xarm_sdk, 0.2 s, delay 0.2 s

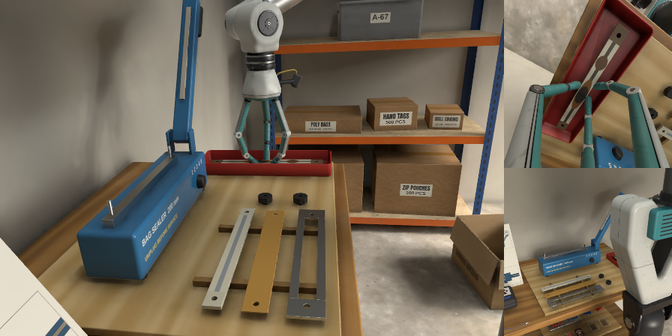R 483 -281 33, 0 0 -100, -2 100 0, 27, tips 0 -23 199, 15 10 199, -16 10 199. Base. Camera 351 551 349, 18 -91 -36, -98 -17 -6
arm.set_servo_cartesian([482.8, -281.2, 33.3, -179.8, -0.1, -179.0])
arm.set_gripper_position(130)
arm.move_thumb(0.0, -22.8, 199.3)
arm.move_index(15.4, 9.8, 198.9)
arm.move_middle(-15.7, 9.6, 198.7)
base.move(0.0, 0.0, 0.0)

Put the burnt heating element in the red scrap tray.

arm.set_servo_cartesian([482.3, -280.9, 30.5, -179.9, 0.1, -179.0])
arm.set_gripper_position(61)
arm.move_thumb(0.0, -20.8, 199.3)
arm.move_index(15.4, 8.8, 198.9)
arm.move_middle(-15.7, 8.6, 198.7)
base.move(0.1, -0.1, 0.0)
